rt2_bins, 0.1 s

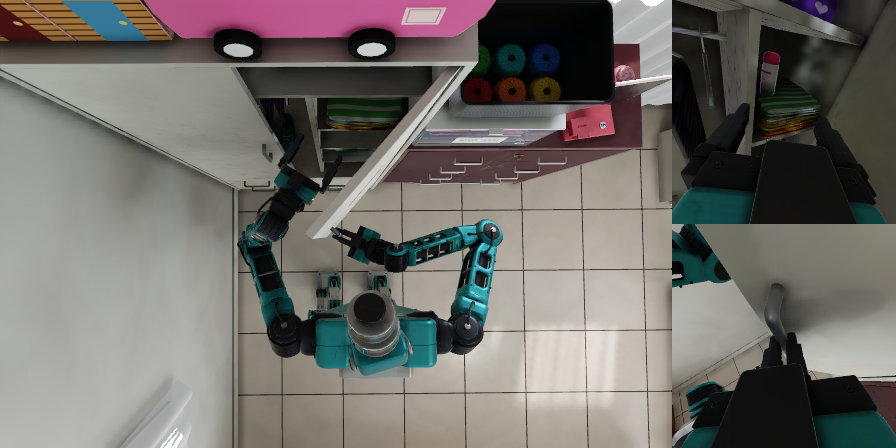R 309 85 1059, 32 72 -62, 91 -41 0, 12. L 507 135 1328, 85 -52 -7, -52 -85 3, 94. Camera 303 100 2290, 3 0 -100, -1 -100 0

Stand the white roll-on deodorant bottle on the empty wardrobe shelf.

0 128 128 128 128 128 128 254 131 122 132 130 128 129 0
